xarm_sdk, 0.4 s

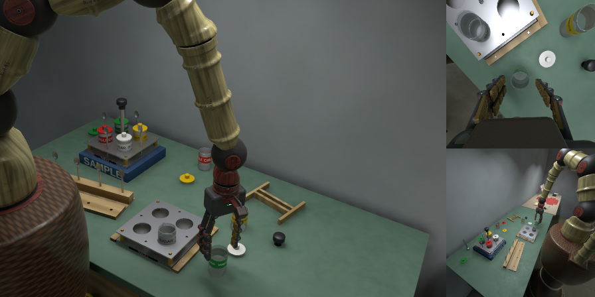R 425 -310 95, 0 0 -100, 93 -36 0, 73. Base. Camera -297 -838 896, 69 52 -50, 64 -77 8
arm.set_servo_cartesian([425.1, -309.6, 94.6, 179.8, 0.0, 68.6])
arm.set_gripper_position(469)
base.move(0.0, 0.0, 0.0)

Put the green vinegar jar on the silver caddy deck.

arm.set_servo_cartesian([425.0, -307.6, 68.4, 179.9, -0.1, 68.6])
arm.set_gripper_position(283)
base.move(0.1, 0.1, 0.0)
